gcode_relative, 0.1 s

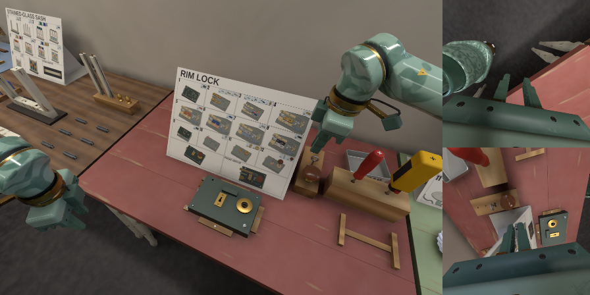R 499 -233 198, 4 7 -100, -90 43 0, 8. L 363 333 96, 1 0 -100, 97 24 1, 28. Base. Head 0 48. Camera 163 0 566, 67 0 -74, 0 -100 0

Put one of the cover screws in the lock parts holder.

T1 G91 G1 X15.8 Y-14.3 Z2.1 A0.2 B0.0 C0.1 S0.0
